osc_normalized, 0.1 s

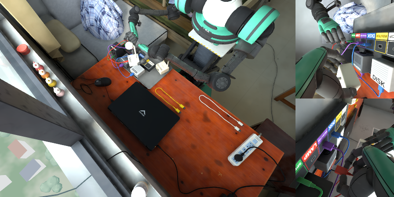R 442 -377 109, 90 -6 -44, 5 100 -4, 3, tips 19 34 106, 20 60 107, 7 45 62, -10 43 55, -22 42 51. L 486 -204 147, 55 -39 -74, 53 84 -5, 55, tips 17 -13 124, 22 -83 125, 5 -83 125, -12 -79 122, -27 -78 109. Base. Camera 838 285 878, -26 -32 -91, -72 69 -3

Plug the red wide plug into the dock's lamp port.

[0.000, 0.000, 0.000, 0.000, 0.000, 0.000, 0.99, 0.000, 0.000, 0.000, 0.000, 0.000, 0.000, 0.000, 0.000, 0.000, 0.000, 0.000, 0.000, 0.000, 0.000, 0.000, 0.000, 0.000, 0.000, 0.000, 0.000, 0.000, 0.17, 0.000, 0.000, 0.000, 0.000, 0.000, 0.000, 0.000, 0.000, 0.000, 0.000, 0.000, 0.000, 0.000, 0.000, 0.000, 0.000, 0.000, 0.000]
